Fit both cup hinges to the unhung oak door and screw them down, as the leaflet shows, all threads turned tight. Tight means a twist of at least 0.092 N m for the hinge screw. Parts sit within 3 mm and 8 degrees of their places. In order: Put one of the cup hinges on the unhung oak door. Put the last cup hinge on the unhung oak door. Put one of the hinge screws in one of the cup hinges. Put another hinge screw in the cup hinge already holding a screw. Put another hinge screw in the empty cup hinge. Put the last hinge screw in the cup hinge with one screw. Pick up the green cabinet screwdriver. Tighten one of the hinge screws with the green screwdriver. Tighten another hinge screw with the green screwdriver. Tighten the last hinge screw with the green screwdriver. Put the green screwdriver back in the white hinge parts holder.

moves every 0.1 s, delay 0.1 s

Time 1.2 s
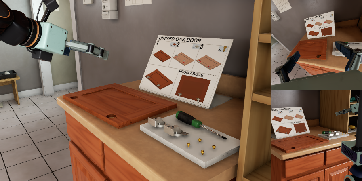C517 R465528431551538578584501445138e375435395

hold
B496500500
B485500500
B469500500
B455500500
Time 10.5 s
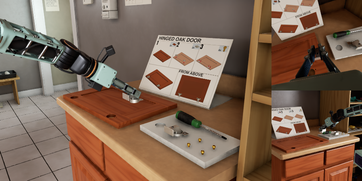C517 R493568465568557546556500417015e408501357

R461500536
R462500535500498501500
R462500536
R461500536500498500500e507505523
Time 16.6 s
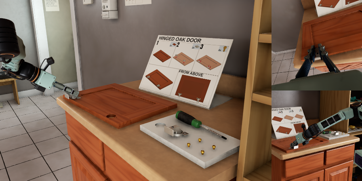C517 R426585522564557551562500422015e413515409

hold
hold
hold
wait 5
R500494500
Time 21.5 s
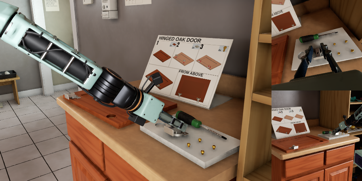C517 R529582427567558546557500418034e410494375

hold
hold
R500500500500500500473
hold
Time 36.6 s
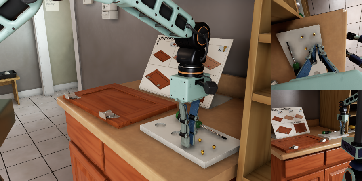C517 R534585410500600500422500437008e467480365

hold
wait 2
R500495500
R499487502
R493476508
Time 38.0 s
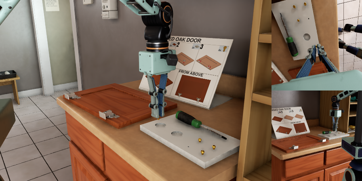C517 R513572434500600500422500438008e459466374

R464500541
R465500540
R465500540
R465500541e499497523
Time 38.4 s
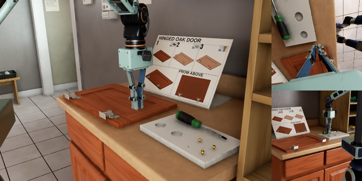C517 R497572451500600500422500438008e457461384

R465500541e500498524
R464500541e499499527
R464500542e498499528
R464500541e497501529
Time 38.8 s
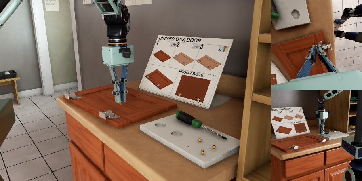C517 R481572469500600499422500438008e456460396

R466500540e497502530
R465500541501500499500e497503531
R465500541
R464500541
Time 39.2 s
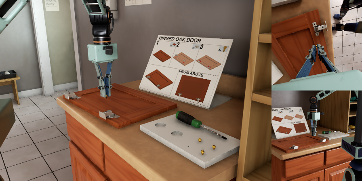C517 R465572486500600499422500438008e455461409

R465500541
R464500541
R465500540
R465500540
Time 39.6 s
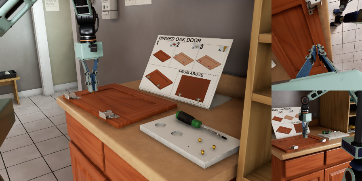C517 R449572504500600499422500438008e451464425

R464501542
R465504540e489517535
R468508537
R476515529
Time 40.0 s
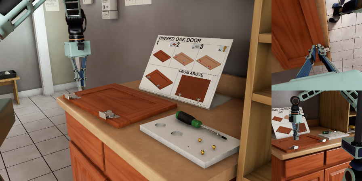C517 R433573521500600499422499438008e446470441

R483519519
R492514508
R498505502
hold
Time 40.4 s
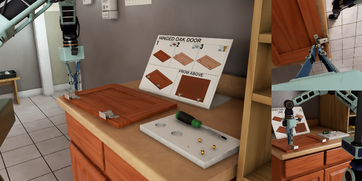C517 R425579530500600499422499438008e443477450

hold
R500500500
hold
hold
R495499501
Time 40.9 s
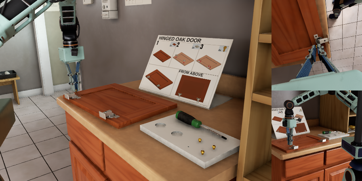C517 R425579530500600500422500438008e443477450

R490497502
R491497502
R496499501
hold
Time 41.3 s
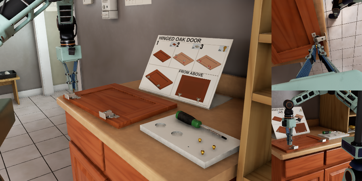C517 R422578530500600500422500438008e441476451

hold
R498504501
R496507501
R497507500
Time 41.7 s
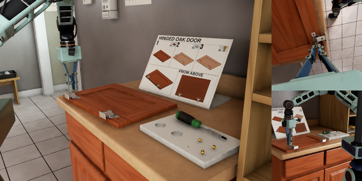C517 R422580531500600500422499438008e441476451

R499505500
R501503500
hold
hold
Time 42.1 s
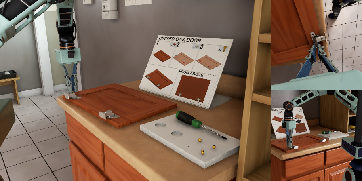C517 R421582531500600500422500438008e441477452

hold
R502500499
R504500499
R504500499
hold
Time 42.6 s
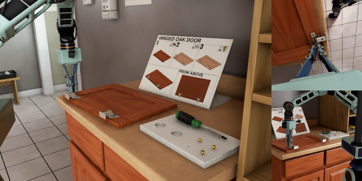C517 R422582531500600500422500438008e442477452

hold
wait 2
R499501500
R498502501
R499503501
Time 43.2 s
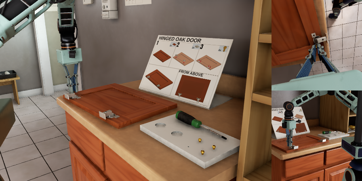C517 R423582530500600500422500438008e442477452

R500503500
R500503499
R500502500
R500501500
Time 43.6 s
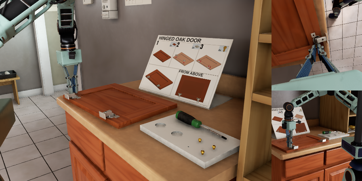C517 R422583530500600500422500438008e442478452

hold
hold
R500500500
R500500500500500500510
R500500500500500500509
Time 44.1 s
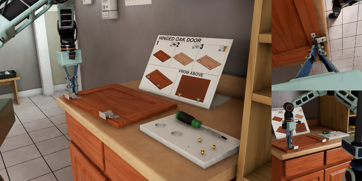C517 R422583531500600500422500438008e442478452

hold
hold
hold
hold
R500493500
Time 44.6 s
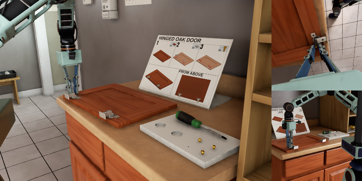C517 R422583530500600500422500438017e442478452

R502485499500500500505
R511478490
R521477479e511483475
R531483469e516483467
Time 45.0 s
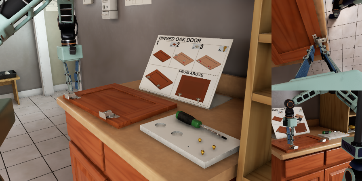C517 R425576528500600500422500438022e442475449

R537493464e517485465
R540498461e516487464
R540499461e515489464
R539500461499499500500
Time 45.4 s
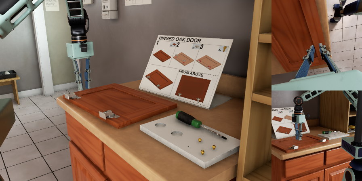C517 R441573512500600500422500438022e449468434

R540500461
R539500461
R540500461
R539500462
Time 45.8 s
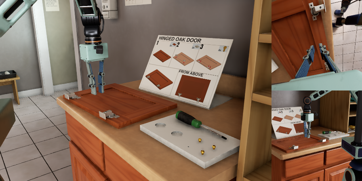C517 R459573496500600501423501437022e454463419

R540500462e509500468
R539500462499500501500e509502469
R539500461e507501471
R539500462e505501472
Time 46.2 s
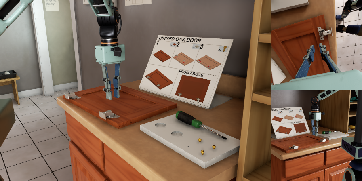C517 R477573479500600500423500437022e457463405

R539500462e505503473
R540500461
R539500462
R539501462
